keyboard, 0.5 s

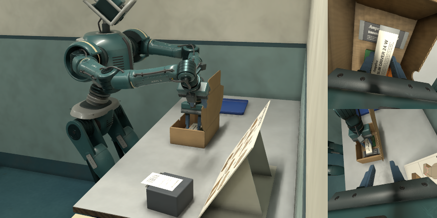R 121 465 1374, 25 77 59, 92 0 -38, 41. L 117 663 1608, -5 99 -10, -92 0 38, 43. Base. Camera 699, -1 33 94, 100 3 0

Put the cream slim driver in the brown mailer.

L> f2 z15
